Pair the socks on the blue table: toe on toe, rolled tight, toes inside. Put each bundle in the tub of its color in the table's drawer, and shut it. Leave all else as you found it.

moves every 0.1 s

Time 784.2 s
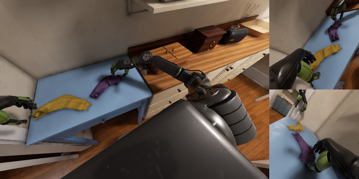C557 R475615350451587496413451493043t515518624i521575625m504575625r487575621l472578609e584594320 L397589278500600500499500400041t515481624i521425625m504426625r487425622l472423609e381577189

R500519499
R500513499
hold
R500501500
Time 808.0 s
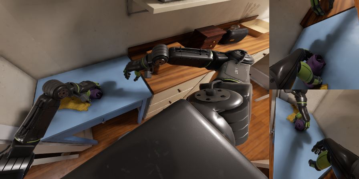C557 R498604335490599504406489533028t515525624i521569626m504568625r488569622l472570610e602563320 L441622319500600500461500408070t515496625i521411625m504410626r487411621l472404606e399600234

Lt500489500i500512500m500512500r500512500l500507503
Lt500488500i500512500m500512500r500512500l500509503
Lt500490500i500512500m500512500r500512500l500511502
Lt500491500i500511500m500512500r500511500l500512500
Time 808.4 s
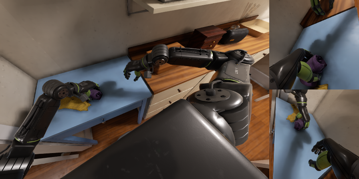C557 R498604335490599504406489533028t515525624i521569626m504568625r488569622l472570610e602563320 L441622319500600500461500408043t515484625i521426626m504425626r487426622l472416610e399600234

Lt500491500i500506500m500506500r500505500l500510499
Lt500495500i500501500r500505500l500511499
Lt500494499i500506499m500503499r500507500l500513500
Lt501486496i499512497m500507498r500508500l500511500
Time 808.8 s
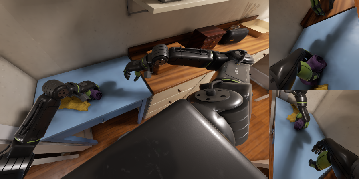C557 R498604335490599504406489533028t515525624i521569626m504568625r488569622l472570610e602563320 L441622319500600500461500408030t515476624i521432625m504430625r487434622l472431609e399600234

Lt502481495i499514497m500509498l500507500
Lt501486496r500504500l500504500
Lt501494499r500503500l500504500
Lt500499500i500503500m500502500r500504500l500504500
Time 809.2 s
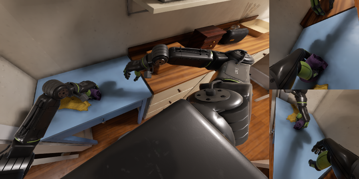C557 R498604335490599504406489533028t515525624i521569626m504568625r488569622l472570610e602563320 L441622319500600500461500408013t515466622i520440624m504437624r487439622l472437609e399600234

Lt500501501i500502501
Lt500502501m500502501r500503500l501502500
Lr500503500l501502500
Lm500502500r500503500l500503500
Lr500503500l500503500
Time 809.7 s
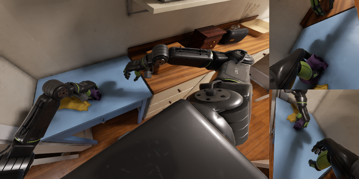C557 R498604335490599504406489533028t515525624i521569626m504568625r488569622l472570610e602563320 L441622319500600500461500408016t515471624i520440625m504439625r487444622l472442609e399600234

Lt500500501
hold
Lm500501500
Li501502500m500502500r500502499l500501500
Rt500496500i500504500m500504500r500504500l500504500 L499498499
R499501498 L499480499l500502500
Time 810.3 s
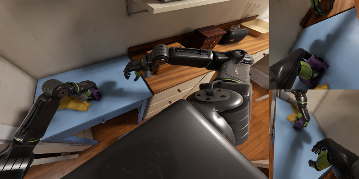C557 R498604335490599504406489533030t515525624i521569626m504569625r488570622l472571610e602563320 L441622319500600500461500408017t515472625i521441625m504440625r487446622l472444609e399600234

R496501496 L497462497t500498499i500503500m500502500r501502500
R487502492 L491459491500498500500t500497499
R476504487e477517516 L485467485500496500500
R465505482 L478475478500494500500r500501500
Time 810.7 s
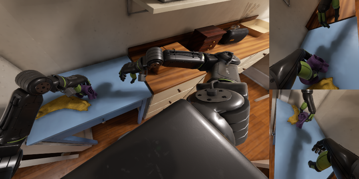C557 R490605331490599504406489533036t515521624i521572626m504572625r488573622l472574610e596568324 L436605314499600500465500406015t515472624i521442626m504441625r488447622l472446609e394594236

R458505478 L472481473500493500500l500501500
R455505475500499500500 L470484472500493499500
R455505475 L470485471500493499500
R455505475 L470485471500492500500
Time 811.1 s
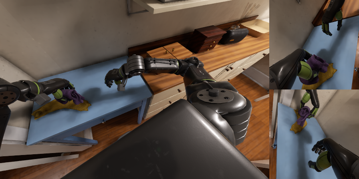C557 R471607321490599503406489532036t515521624i521572626m504572625r488573622l472574610e573581333 L423597302500600501475501403015t515472624i521442626m504441625r488447622l472446609e387590224

R454506475 L470485471499492500500
R455506475 L471485471499493500500
R455505475500499500500e444510500 L471485471500493500500
R455505475 L471484472500492500500
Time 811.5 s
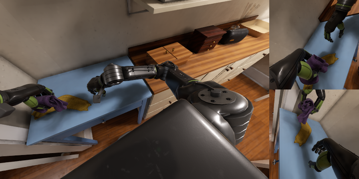C557 R451609310490599503405490531036t515521624i521573626m504572625r488573622l472574610e547588334 L409590289500600501487501401015t515472624i521442626m504441625r488447622l472446609e382583209

R456505476 L471484472499492500500
R456505476 L470485471499493500500e497485467
R459505477 L473486473500493500500e499485467
R475503485500499501500 L484491483
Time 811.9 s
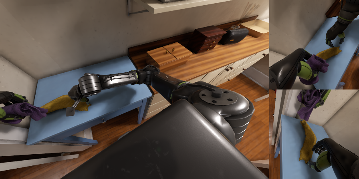C557 R432611300490599503405490531036t515521624i521573626m504572625r488573622l472574610e525590329 L397583278500600500498500400015t515472624i521442626m504441625r488447622l472446609e381576194

hold
R502501501
hold
hold
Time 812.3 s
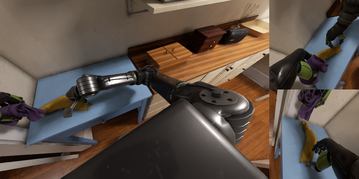C557 R431611300490599503405489530036t515521624i521573626m504572625r488573622l472574610e522590328 L397583277500600500498500400015t515472624i521442626m504441625r488447622l472446609e380575192

hold
R495514500499500497500
R489525501498500494500
R490524500498500495500
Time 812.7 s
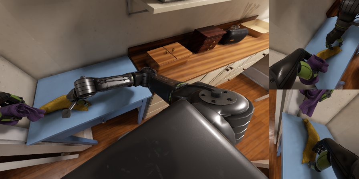C557 R428618300495600501405495530036t515521624i521573626m504572625r488573622l472574610e520592327 L397583277500600500498500400015t515472624i521442626m504441625r488447622l472446609e380575192

R495518500499500497500
R499514500
R501511499
R501507500
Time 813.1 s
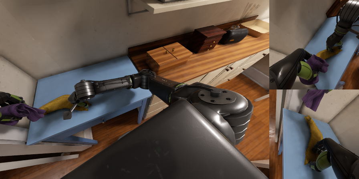C557 R427623300497600501405497530036t515521624i521572626m504572625r488573622l472574610e520594325 L397583278500600500498500400015t515472624i521442626m504441625r488447622l472446609e380575192

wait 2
R502501500
Rt500506500i500494500m500496501r500495500l500496500
R500502500
R498502501t500506500i500494500m500495500r500495500l500496500
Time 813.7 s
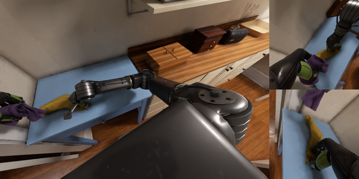C557 R427623300497600501405497530027t515526624i521568626m504568626r488569622l472571610e520594325 L397583278500600500498500400015t515472624i521442626m504441625r488447622l472446609e380575192

R498502501t500505500i500494500m500494500r500495500l500495500
R498502500t500504500i500494500m500495500r500495500l500495500
R498502500t500504500i500494500m500495500r500495500l500494500
R498502501t500504500i500493500m500495500r500494500l500494500
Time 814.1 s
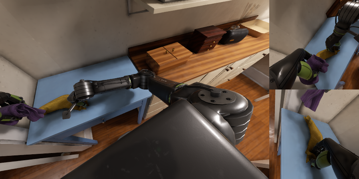C557 R426623301497600501405497530016t515531624i521562626m504562625r488563622l472564610e519594325 L397583278500600500498500400015t515472624i521442626m504441625r488447622l472446609e380575192

R498502501t500504500i500493500m500495500r500495500l500494500
R499502500t500505500i500493499m500495500r500494500l500494500
R499502500t500505500i500492499m500495500r500494500l500494500
R498502500t500505500i500493499m500495500r500494500l501494500
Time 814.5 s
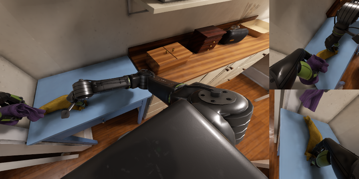C557 R425623301497600501405497531006t515535625i521554626m504556626r488555622l472557610e518593325 L397583278500600500498500400015t515472624i521442626m504441625r488447622l472446609e380575192

R498502500t500506500i500494500m500495500r500494500l501494500
R498502501t500507500i500494499m500495500r500494500l500494499
Rt500504499i500494499m500494500r500494500l500495499
R499502500m500494499
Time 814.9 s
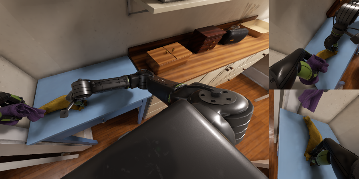C557 R423623301497600501405497530002t515534626i522550626m504551626r488548622l472550609e517593325 L397583278500600500498500400015t515472624i521442626m504441625r488447622l472446609e380575192

Rt500511497m500498499
Rt501520495i498493498m500497498
Rt502526492i498491496m500496497
Rt502526491i498489496
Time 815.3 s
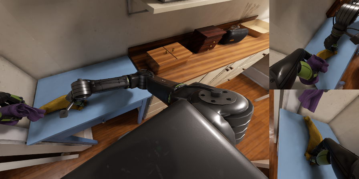C557 R423623301497600501405497530000t515537626i521552626m503552626r488547622l472549609e517593324 L397583278500600500498500400015t515472624i521442626m504441625r488447622l472446609e380575192

Rm501494497
R502502500
R507499503i499487495
R513496505
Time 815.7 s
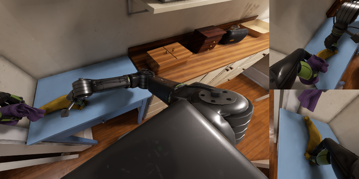C557 R425622302497600501405497530000t515537626i522552626m504552626r488547622l472549609e518593325 L397583278500600500498500400015t515472624i521442626m504441625r488447622l472446609e380575192

R517495507
R519495507
R521497509
R520498509
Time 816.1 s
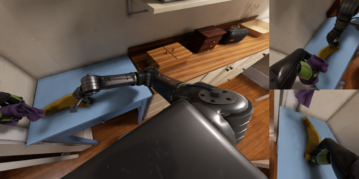C557 R433620306497600501405497530000t516537626i522552626m504552626r488547622l472549609e525593328 L397583278500600500498500400015t515472624i521442626m504441625r488447622l472446609e380575192

R513499505
hold
hold
hold
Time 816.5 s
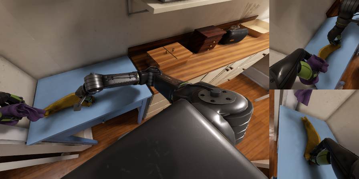C557 R435620307497600501405497530000t516537626i522552626m504552626r488547622l472549609e528593329 L397583278500600500498500400015t515472624i521442626m504441625r488447622l472446609e380575192

R501501500
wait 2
R518501508
R536502516500499501500
R543502519500498501500e548495510
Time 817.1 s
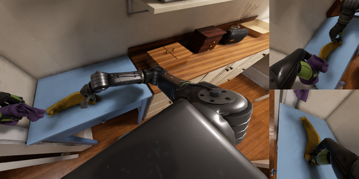C557 R443620310497600501405497530000t516537626i522552626m504552626r488547622l472549609e537593331 L397583278500600500498500400015t515472624i521442626m504441625r488447622l472446609e380575192

R542502518e547491508
R541502518500498500500
R541502518
R542502518500499499500
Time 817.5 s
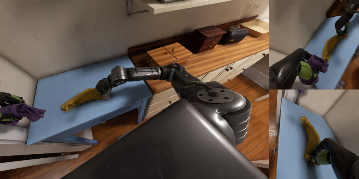C557 R461621318496600501404496527000t516537626i522552626m504552626r488547622l472549609e559589333 L397583278500600500498500400015t515472624i521442626m504441625r488447622l472446609e380575192

R541502518500498499500
R541502519500498500500
R541502519500498500500
R542502518
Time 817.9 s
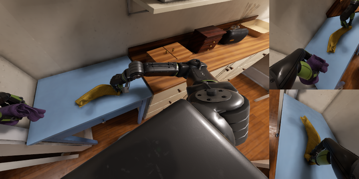C557 R477621326496600501403496525000t516537626i522552626m504552626r488547622l472549609e580581330 L397583278500600500498500400015t515472624i521442626m504441625r488447622l472446609e380575192

R541502518500499500500
R541503518500498500500
R538503517
R524501511
